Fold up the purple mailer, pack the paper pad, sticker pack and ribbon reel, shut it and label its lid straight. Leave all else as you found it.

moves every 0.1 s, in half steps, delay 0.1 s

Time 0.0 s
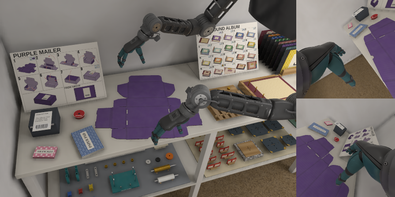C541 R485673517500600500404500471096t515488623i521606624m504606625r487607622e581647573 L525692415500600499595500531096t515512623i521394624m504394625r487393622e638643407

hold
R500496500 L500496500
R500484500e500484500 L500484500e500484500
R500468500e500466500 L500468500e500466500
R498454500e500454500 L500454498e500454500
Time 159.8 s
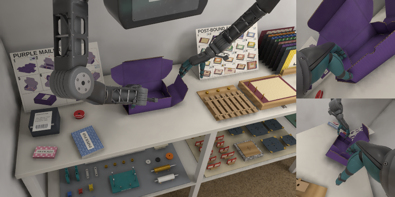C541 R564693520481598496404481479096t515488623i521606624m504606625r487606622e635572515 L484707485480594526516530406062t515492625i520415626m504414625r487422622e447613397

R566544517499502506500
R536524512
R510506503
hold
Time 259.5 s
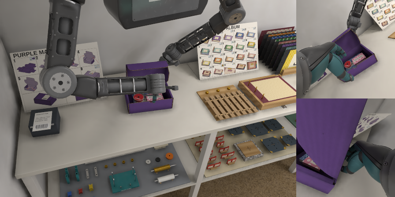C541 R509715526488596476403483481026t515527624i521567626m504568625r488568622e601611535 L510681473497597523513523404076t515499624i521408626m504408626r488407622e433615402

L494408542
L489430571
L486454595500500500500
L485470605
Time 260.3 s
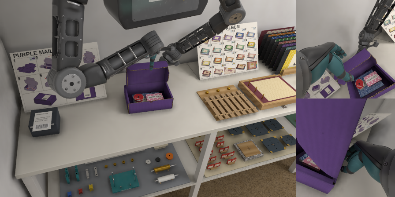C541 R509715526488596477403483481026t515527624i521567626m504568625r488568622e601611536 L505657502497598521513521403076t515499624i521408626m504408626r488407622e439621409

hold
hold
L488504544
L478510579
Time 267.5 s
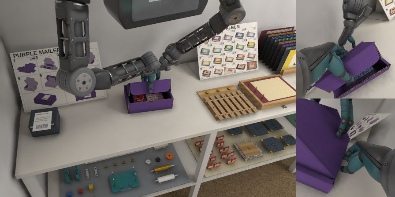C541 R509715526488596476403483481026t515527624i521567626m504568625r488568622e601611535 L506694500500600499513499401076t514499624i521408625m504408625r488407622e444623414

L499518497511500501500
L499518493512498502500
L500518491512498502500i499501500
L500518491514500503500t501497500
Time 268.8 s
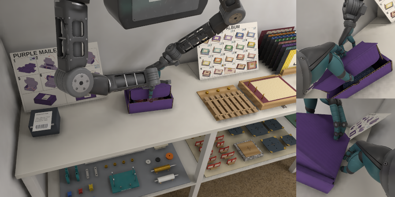C541 R509715526488596476403483481026t515527624i521567626m504568625r488568622e601611535 L507699498498599517512517402076t515498625i521407626m504407625r488411622e443622412

L506508494489500499500
L506510489t500496500
L507512483t499498500m501502500
L508510477498500499500t499500500i500503500
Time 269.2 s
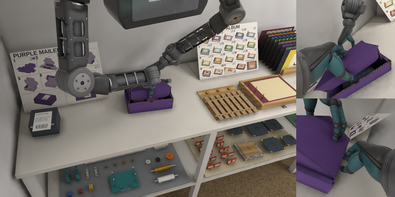C541 R509715526488596477403483481026t515527624i521567626m504568625r488568622e601611535 L507700498498599514513514402073t515495625i521408625m503406625r488412622e444623412

L508510472500500500500t499501500i500502500m501502500
L505512473500500500500r500499500
L505514478
L505518478497500501500t500498500m500503501
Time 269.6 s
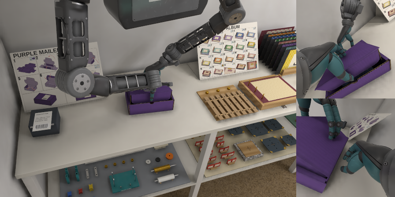C541 R509715527488596477403483481026t515527624i521567626m504568625r488568622e601611535 L508701493498599516513516402079t515499624i521406625m504404624r488411622e444622411

L504522480500500500500t501496501i500505501
L503524481502500501500t501493501i500506501m500506501
L501524485504500500500t501490501i500508501m500508500
L502524488504500500500t500486500i500510501m500510500r500501500
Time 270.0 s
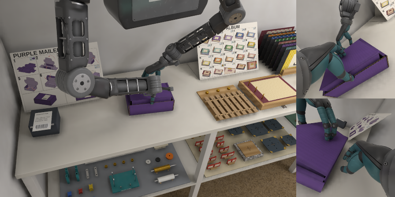C541 R509715527488596477403483481026t515527624i521567626m504568625r488568622e601611535 L509704491497598519513519403080t515498625i521405625m504400625r488411622e445622411

L501520489t500485500i500511501m500511500
L499520493t501486500i500511501r500502500
Lt501489500i500510501
Lt502493500i500509501r500501500
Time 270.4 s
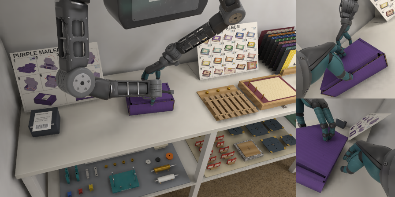C541 R509715526488596477403483481026t515527624i521567626m504568625r488568622e601611535 L509705490497598522513522403075t514494625i520406625m503402624r488411622e445622411

Lt502496501i500507501m501508501
Lt501498501i501506501
L497516494497502501500t501500500i501504500m501507500
L499506493m501507501
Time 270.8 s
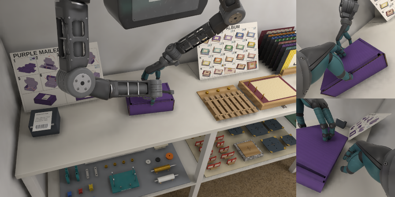C541 R509715526488596476403483481026t515527624i521567626m504568625r488568622e601611535 L509705490497598522513522403075t514494625i520406625m503402625r488412622e445622411

L501496489496504500500t501494500i500507501m501508501
L503488486t501495501i500506501
L505486482496502500500t501497500m500506500
L506488476
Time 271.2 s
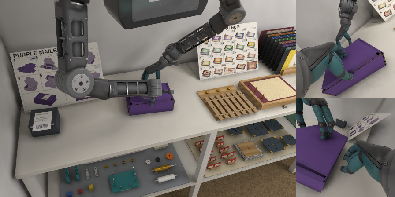C541 R509715526488596476403483481026t515527624i521567626m504568625r488568622e601611536 L509703489498598520511520403068t515492625i521411626m504407625r488412622e444621410

L507492474t500507500i500496500m500498500r500496500
L505498473t500507499m500498500
L504500480
L502502488
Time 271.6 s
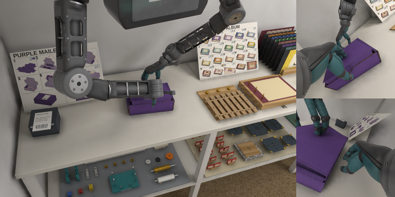C541 R509715526488596476403483481026t515527624i521567626m504568625r488568622e601611536 L511702484498598519511519402072t515496625i521409626m504409625r488409622e444620407

Lt500501500
hold
L500500500
L501500498
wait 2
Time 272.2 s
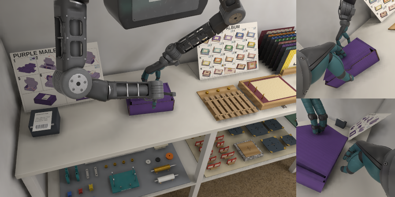C541 R509715526488596476403483481026t515527624i521567626m504568625r488568622e601611535 L511702482498598519511519402076t515498624i521408626m504408625r488408622e444619406

hold
L501508498
L501514498
L501518498
L501518498501500498500
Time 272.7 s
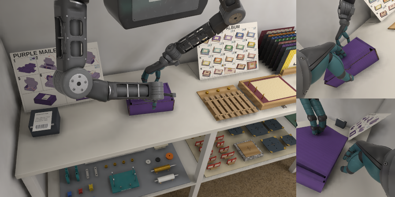C541 R509715526488596476403483481026t515527624i521567626m504568625r488568622e601611535 L511703482498598519511519402076t515498624i521408626m504407625r488408622e444619406

L499518497503500499500
L501514498
L501510498
L500504500m500502500
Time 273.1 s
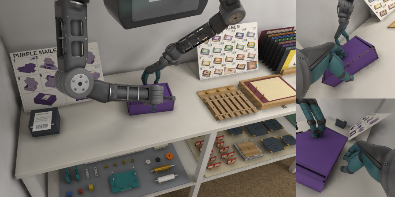C541 R509715526488596476403483481026t515527624i521567626m504568625r488568622e601611535 L511706481498598521511521403076t515498624i521408626m504407625r488408622e445620408

Lm500502501
hold
R503498499500502500500t500494500i500506500m500505500r500505500 L500500500500500500500t500493500i500504499m500507501r500505500
R512488499500508500500t500492500i500508500m500508500r500508500 L499488497503500499500t500487500i500510499m500513500r500511500
R522474501500512500500 L499472493506502501500t500487500i500510500m500512500r500511500
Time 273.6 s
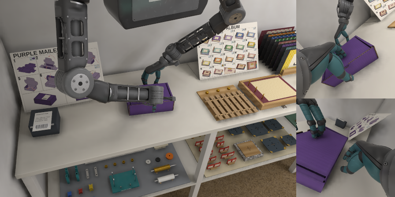C541 R509714526487596477403483482031t515524625i521570626m504570625r488570622e602610535 L511706482498598522511522403070t515495624i521411625m504410626r488411622e444620407

R521464502500512500500 L502456488512502502500t500489500i500513500m500512500r500511500
R513456505500508500500m500501500 L494450481517500502500t500499500i500502500m500501500r500505500
R506452501 L457456475521500502500t500494500i500504500m500502500r500505500
R506452501 L417468469526500502500t500498500i500504500m500504500r500504500e416474483
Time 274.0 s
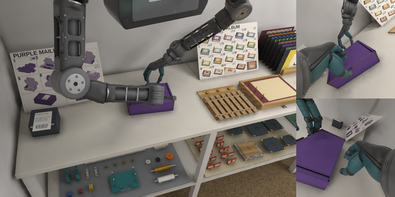C541 R513708527486596478402483489041t515519624i521575626m504575625r488576622e608604537 L511698479497596529510530405046t515484624i521422625m504422625r488422622e442618404

R513458498502500501500 L391476467526500502500t500497500i500505500e405470488
R527466492504500500500 L388478468526498502500t500499500i500501500m500501500e408464490
R539476487504502500500 L391482463521498502500t500491498i500504499m500502499e419460491
R543484487504502500500 L391488458517498502500t500498500i500502500m500501500e428458491
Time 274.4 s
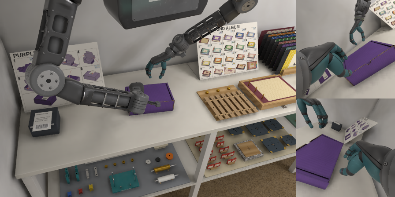C541 R517698526486597480402483488041t515519624i521575626m504575625r488576622e615595540 L488691472495588548509548413041t515481624i521425625m504425625r488426622e419609400

R545490483506502501500 L391496454514496503500t500493499i500505499m500504499e434458492
R547492484507500499500 L395500451512496504500t500503501i500499500m500501500e442460494
R547492484507500499500 L397502450510496503500e450460496
R546490486507500499500 L396502449508496502500i500498501m500499501e454460496
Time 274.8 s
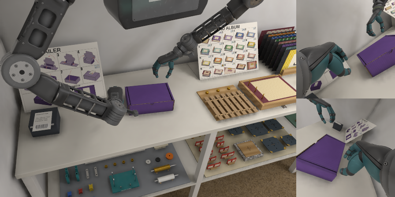C541 R527696523486598485402484489041t515519624i521575626m504575625r488576622e621588538 L466690463493583556510556418033t515477624i521428625m504428625r488426622e407600399

R547490484506502501500 L394502448508494502500e460462499
R543492487506502501500 L397502447508494502500e464466499
R528496490 L398502448508496502500e470470500
L397502450508496502500e475472500
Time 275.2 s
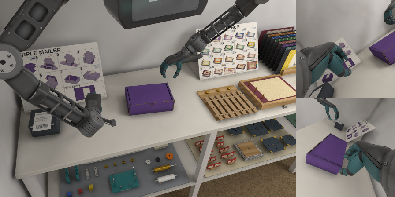C541 R536694520485598489402484489041t515519624i521575626m504575625r488576622e626584532 L447690453491580559512560421037t515479624i521427626m504427626r488426622e400594399

R499500502 L396500449508496502500e478476502
L397500447508496502500
L396500449510496503500
L396502449510496503500
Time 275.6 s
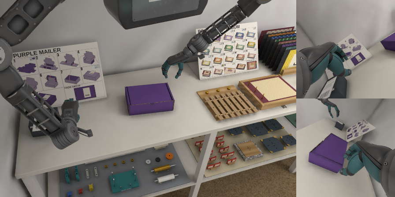C541 R537694520485598489402484489041t515519624i521575626m504575625r488576622e626583532 L425690443489576564513565425037t515479624i521427626m504427626r488426622e395589399

L398502448508496502500
L399502451507494504500
L397502450507494504500
L405502452508496502500
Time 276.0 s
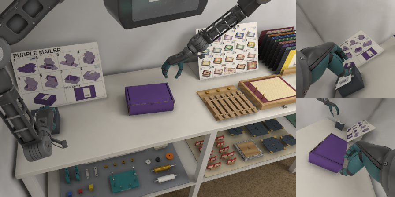C541 R537694520485598489402484489041t515519624i521575626m504575625r488576622e626583532 L403690432486572568514570430037t515479624i521427626m504427626r488426622e395589399

L439500470
hold
hold
L502500501
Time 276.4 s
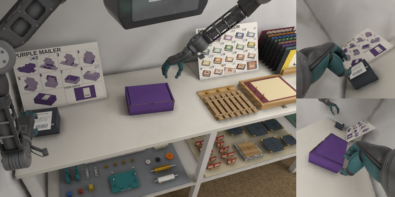C541 R537694520485598489402484489041t515519624i521575626m504575625r488576622e626583532 L390690426485569571515572432037t515479624i521427626m504427626r488426622e397591399

hold
hold
Lt500502500i500498500
Lt500508501i501490501m500495500r500505498
Lt500517501i502480501m501484501r500520486
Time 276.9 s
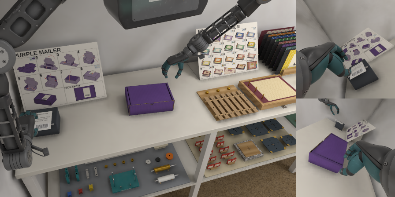C541 R537694520485598489402484489041t515519624i521575626m504575625r488576622e626584532 L390690426485569570515572432039t515480624i521426626m504427626r488426622e397591399

Lt500525500i502473499m502476501r501531467
Lt500521499m502473500r502527453
Lt500515498m502482498r502512461
Lt500509498i501495499r501502478
